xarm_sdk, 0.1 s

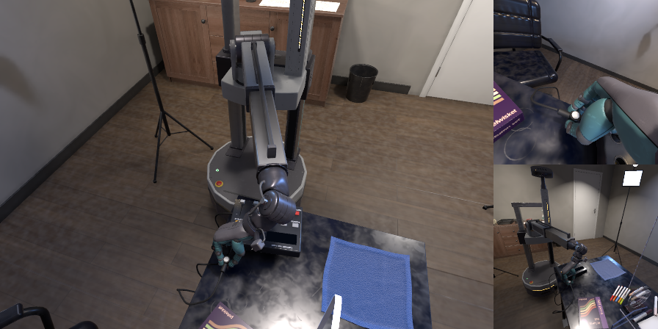R 858 186 63, 37 -1 -93, -3 -100 0, 12, tips 15 32 122, 24 57 122, 6 61 123, -8 28 66, -17 31 58. Camera 1175 375 814, -65 -24 -72, -32 95 -3
arm.set_servo_cartesian([858.0, 185.8, 63.1, -179.7, -21.5, -1.6])
arm.set_gripper_position(108)
arm.move_thumb(15.0, 32.2, 121.6)
arm.move_index(23.5, 56.9, 121.7)
arm.move_middle(5.7, 61.3, 122.8)
arm.move_ring(-7.8, 28.4, 66.2)
arm.move_little(-16.5, 30.8, 58.0)

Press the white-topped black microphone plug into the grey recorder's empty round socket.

arm.set_servo_cartesian([848.3, 188.7, 106.6, -179.6, -19.7, 0.8])
arm.set_gripper_position(0)
arm.move_thumb(17.0, 48.7, 116.1)
arm.move_index(21.9, 48.1, 119.2)
arm.move_middle(5.5, 52.5, 119.3)
arm.move_ring(-8.0, 28.5, 64.3)
arm.move_little(-16.5, 31.0, 57.4)
